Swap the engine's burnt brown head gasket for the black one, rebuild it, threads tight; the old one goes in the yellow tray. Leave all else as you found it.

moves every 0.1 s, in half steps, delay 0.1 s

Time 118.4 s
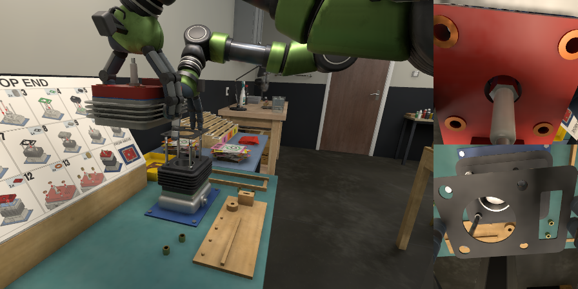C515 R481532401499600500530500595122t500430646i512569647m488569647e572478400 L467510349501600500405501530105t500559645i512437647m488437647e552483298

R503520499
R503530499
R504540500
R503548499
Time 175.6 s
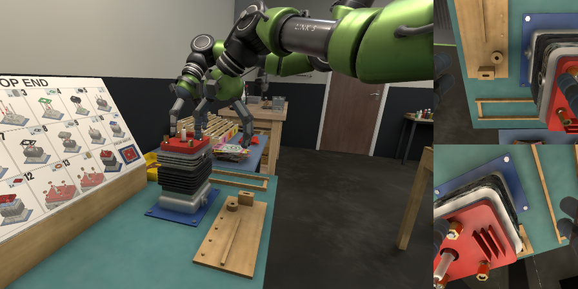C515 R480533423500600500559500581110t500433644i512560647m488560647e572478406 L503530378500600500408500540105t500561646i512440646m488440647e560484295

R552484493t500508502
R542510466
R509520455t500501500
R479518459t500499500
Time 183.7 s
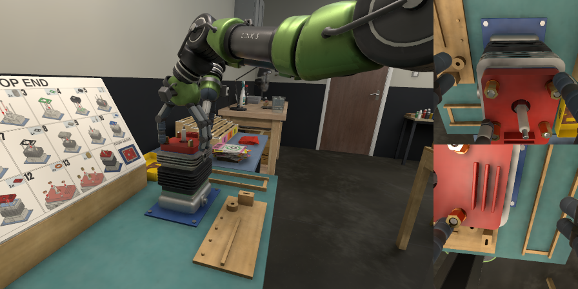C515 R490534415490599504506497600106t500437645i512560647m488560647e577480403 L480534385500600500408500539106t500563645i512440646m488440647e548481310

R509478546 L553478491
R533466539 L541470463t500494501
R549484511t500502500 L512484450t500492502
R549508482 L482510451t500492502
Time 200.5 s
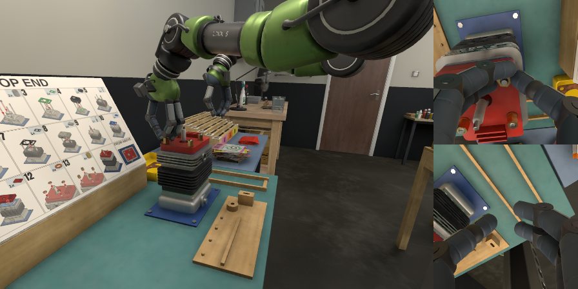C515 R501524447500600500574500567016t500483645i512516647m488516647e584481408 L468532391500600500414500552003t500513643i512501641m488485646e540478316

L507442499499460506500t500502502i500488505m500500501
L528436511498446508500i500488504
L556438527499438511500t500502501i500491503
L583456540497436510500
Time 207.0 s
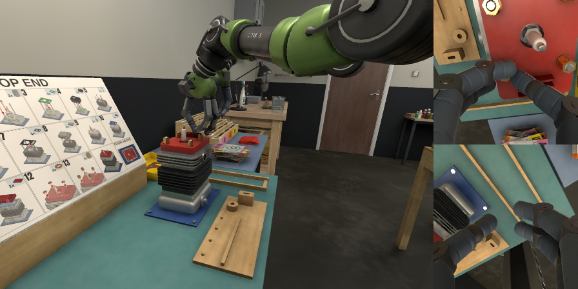C515 R501524447500600500574500567016t500483645i512516647m488516647e584481408 L489529402500600500412500548006t500514644i512499641m488483647e547479318

L485456432500420500500i500489504
L484482418499416502500
L484508418499416502500t500501500i500496501
L488530439497416501500
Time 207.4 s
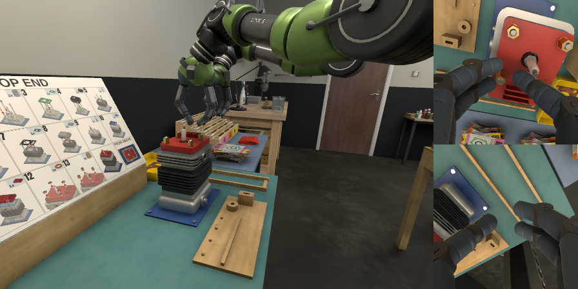C515 R501524447500600500574500567016t500483645i512516647m488516647e584481408 L487523392500600501400500504013t500516645i512487646m488484647e548479316

L492540461498420499500i500498501m500501500
L496532482500442500500
hold
hold
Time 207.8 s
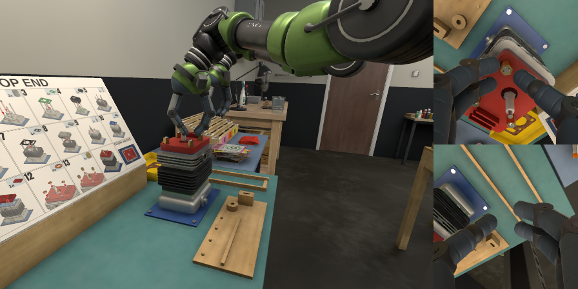C515 R501524447500600500574500567016t500483645i512516647m488516647e584481408 L485528385500600501407501464015t500516645i512485646m488485647e546479318

hold
hold
hold
L503508499500478500500
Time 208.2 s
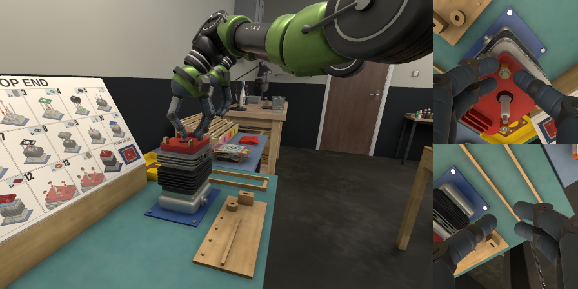C515 R501524447500600500574500567016t500483645i512516647m488516647e584481408 L485529385500600500408500462014t500516645i512485647m488485647e546479318

L503518499498460499500
L503522499498462499500
L504522497
L504516497
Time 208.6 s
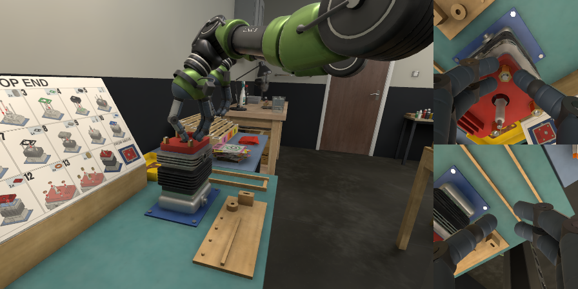C515 R501524447500600500574500567016t500483645i512516647m488516647e584481408 L485531386500600500415500448014t500516645i512485647m488485647e545477320

L502510497t500496500i500504500m500505499
L502506497i500505500m500506499
Lt500496500i500505500m500506500
Lt500501500i500505500m500499500
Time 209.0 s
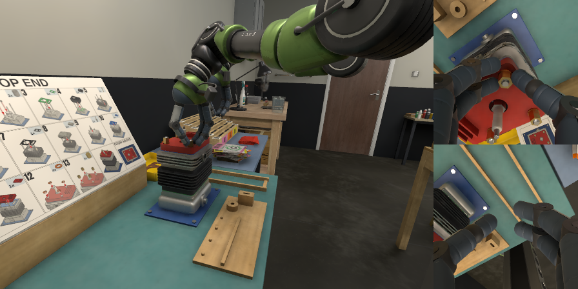C515 R501524447500600500574500567016t500483645i512516647m488516647e584481408 L486534385500600500417500445008t500513645i512488647m488488647e545477321

Lt500501500i500505500m500499500
Li500505500
Lt500492497i500505497m500507497
Lt500477488i500516491m500520491
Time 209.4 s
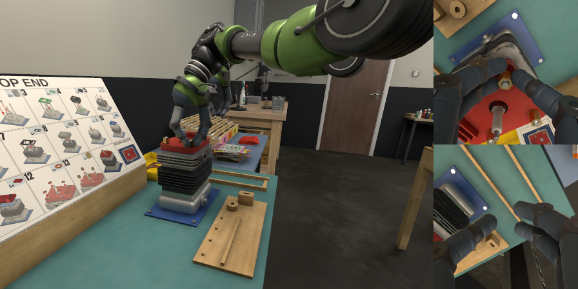C515 R501524447500600500574500567016t500483645i512516647m488516647e584481408 L486534385501600500417500445007t500514645i512494647m488487647e545477321

L501498498t500466477i500525484m500530484
Lt500465474i500523485m500533481
Lt500467476i500517488
Lt500468477m500534480
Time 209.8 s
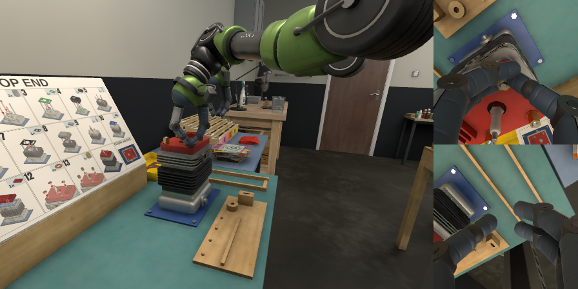C515 R501524446500600500574500567016t500483645i512516647m488516647e584481408 L485534385501600500417501445000t500509643i512506640m488488646e544477321

Li500515490
L503496499499508502500
L503496499499518502500
L503496499499528502500
L501496498502540501500
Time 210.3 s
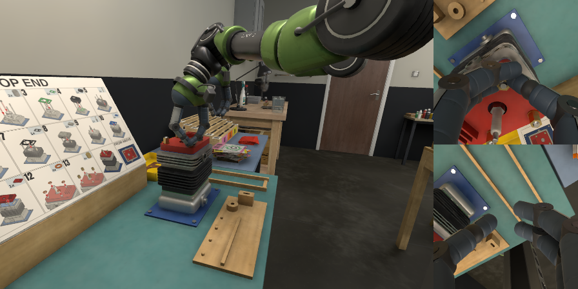C515 R501524447500600500574500567016t500483645i512516647m488516647e584481408 L485534385500600499414500449000t500509643i512506640m488488646e545478320

L500496500502552501500
L500496500500562500500
L500496500500570500500
L500496500500576500500
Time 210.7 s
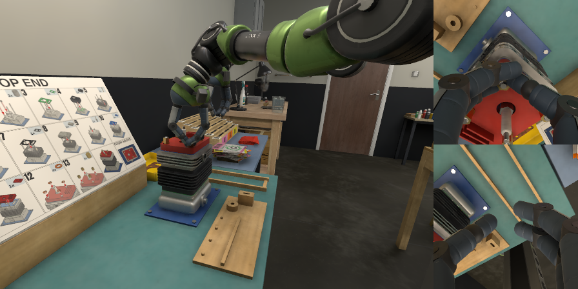C515 R501524446500600500574500567016t500483645i512516647m488516647e584481408 L485534385501600500403501476000t500509643i512506640m488489646e547479315

L500496500502576501500
L500496500501574503500
L500496500501566503500
L502496501501556503500t500468478m500534479
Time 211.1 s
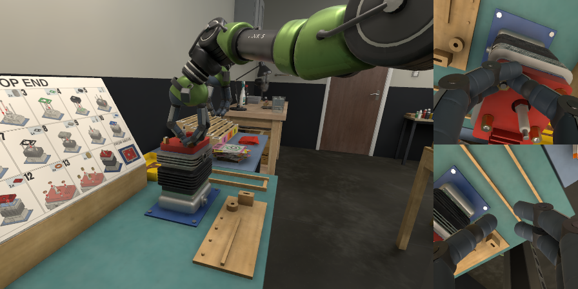C515 R501524447500600500574500567016t500483645i512516647m488516647e584481408 L484534385501600499402501517000t500509643i512506640m488489646e550481310

L502496501502546501500
L502496501502536501500
hold
L503496499502512501500
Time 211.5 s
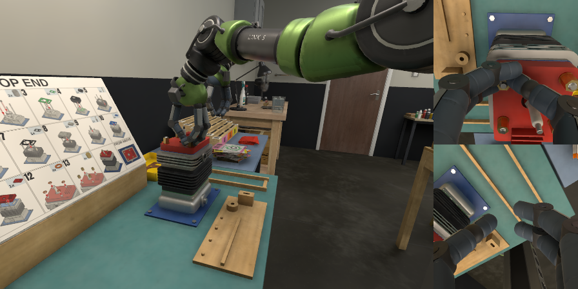C515 R501524446500600500574500567016t500483645i512516647m488516647e584481408 L484534385501600500409501541000t500509643i512506640m488489646e550481308

hold
hold
hold
L503496499500514500500
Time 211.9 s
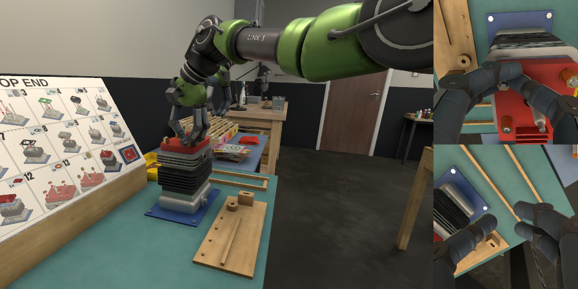C515 R501524447500600500574500567016t500483645i512516647m488516647e584481408 L484534385501600500410501544000t500509643i512506640m488489646e550482308

L503496499500526500500
L502496501499536502500
L502496501501538503500t500469479m500535479
L503496499502530501500
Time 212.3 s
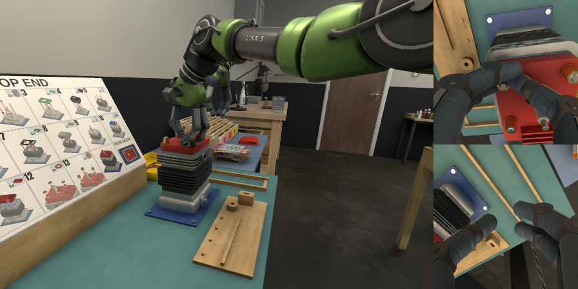C515 R501524447500600500574500567016t500483645i512516647m488516647e584481408 L483534386501600499417501556000t500509643i512506640m488489646e550482307

hold
hold
hold
hold
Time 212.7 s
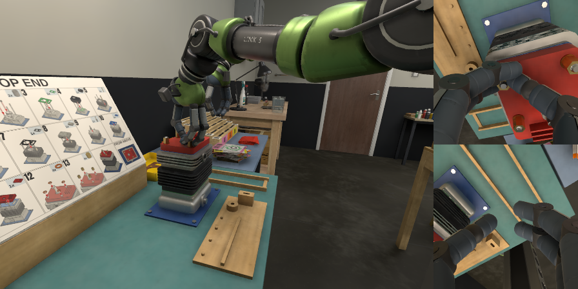C515 R501524447500600500574500567016t500483645i512516647m488516647e584481408 L483534386501600500423501564000t500509643i512506640m488489646e550482306

hold
L504496497501496503500t500483491i500508495m500519491
L504494497499490502500t500499500i500501500m500501500
L504494497500486500500t500501500i500499500m500499500
L503494499500486500500t500502500i500497500m500497500
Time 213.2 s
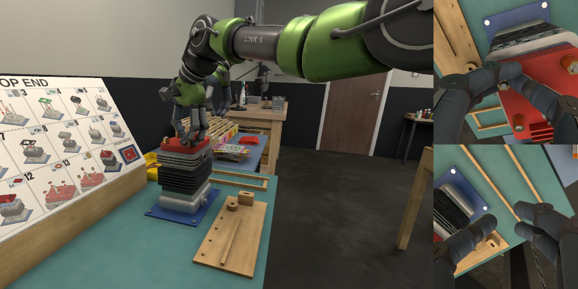C515 R501524447500600500574500567016t500483645i512516647m488516647e584481408 L484534386500600500421500561000t500511644i512505641m488488647e550482307

L503492499500486500500t500501499
L503488499500488500500
L503482499500490500500t500498499
L502476497500488500500t500499500i500491502
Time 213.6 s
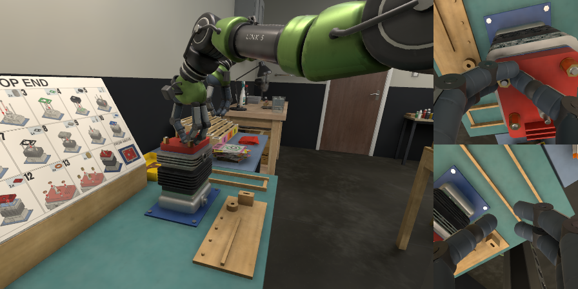C515 R501524447500600500574500567016t500483645i512516647m488516647e584481408 L484533386500600500417501556001t500513643i512503640m488485646e550482307

L502476497500466500500t500502501i500486504
L505478496500440500500t500503502i500486505
L506484497499422502500t500503502i500490504
L506490497499412502500t500502501i500494502
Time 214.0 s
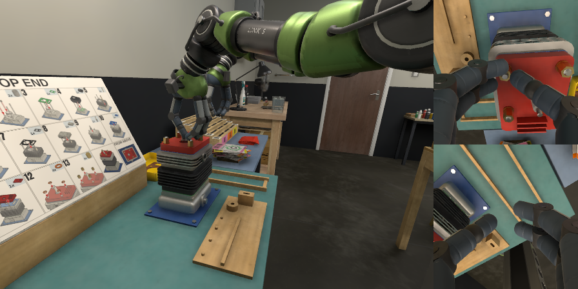C515 R501524446500600500574500567016t500483645i512516647m488516647e584481408 L484529385501600500407501536009t500514644i512490645m488485646e550481309

L505496498499410502500i500496501
L504498500501408503500t500501500
L505498498499408502500
L505498498499414502500
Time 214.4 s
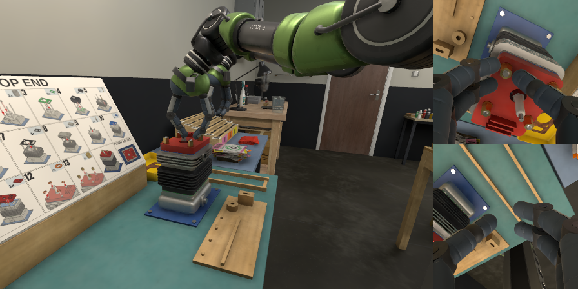C515 R501524447500600500574500567016t500483645i512516647m488516647e584481408 L485529385500600500401500485013t500516645i512486646m488485646e547479315

L504498497499438502500
hold
L501498498500486500500
hold
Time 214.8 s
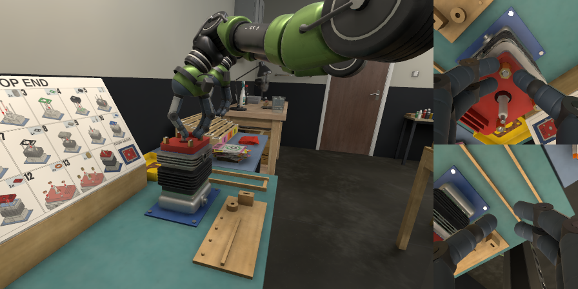C515 R501524447500600500574500567016t500483645i512516647m488516647e584481408 L485529386500600500411500454014t500516645i512485646m488485646e545478319

hold
hold
L501508498
L501518498500498500500
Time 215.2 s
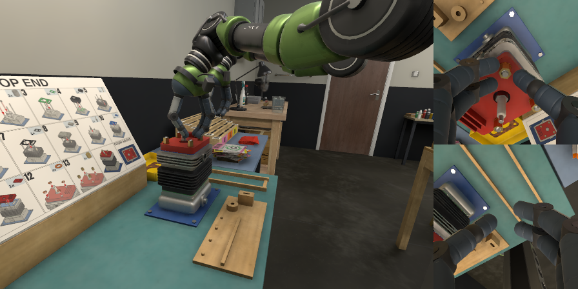C515 R501524447500600500574500567016t500483645i512516647m488516647e584481408 L485529385500600500412500453014t500516645i512485646m488485646e545478320

L502524497
L502522497
L502516497502498501500
L502512497t500497500i500503500m500504500
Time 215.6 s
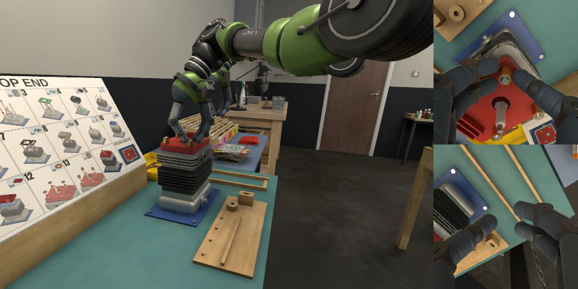C515 R501524447500600500574500567016t500483645i512516647m488516647e584481408 L485533385500600500412500452014t500516645i512485646m488485646e545478320

Lt500496500
L501504498i500504500m500505500
Lt500496500i500504500m500499500
Lt500501501i500504501m500499500
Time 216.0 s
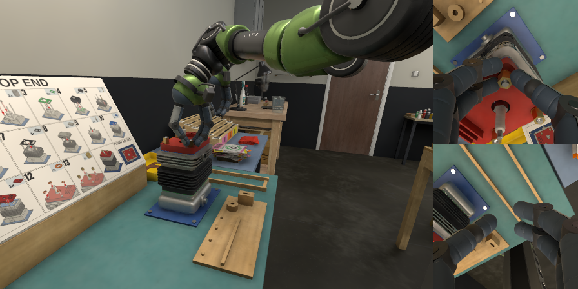C515 R501524447500600500574500567016t500483645i512516647m488516647e584481408 L485534385500600500413500451007t500513645i512489646m488488647e545478320

Lt500501500i500504501
Li500505500
Lt500492497i500505498m500506498
Lt500476488i500516491m500518492
